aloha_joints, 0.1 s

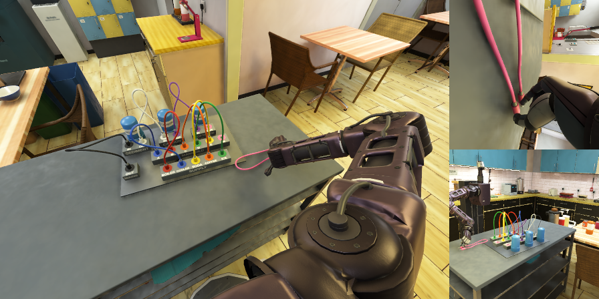R joints 56 83 -101 106 5 -68 65, 366 -526 22, -16 -70 -69, 97 -23 0, 9, tips 13 24 104, 13 55 104, 5 36 62, -8 34 55, -18 33 50. Torso joints 725. Base. Head -36 49. Camera 114 -49 583, 54 -38 -75, -58 -81 0
[0.979, 1.447, -1.763, 1.858, 0.093, -1.185, 1.140, 0.11, 0.013, 0.024, 0.104, 0.013, 0.055, 0.104, 0.005, 0.036, 0.062, -0.008, 0.034, 0.055, -0.018, 0.033, 0.050, 0.725, 0.000, 0.000, 0.000, -0.621, 0.851]

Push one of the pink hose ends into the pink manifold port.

[0.960, 1.432, -1.770, 1.841, 0.078, -1.180, 1.164, 0.15, 0.012, 0.021, 0.104, 0.013, 0.057, 0.105, 0.005, 0.037, 0.062, -0.008, 0.034, 0.055, -0.018, 0.033, 0.050, 0.725, 0.000, 0.000, 0.000, -0.622, 0.851]
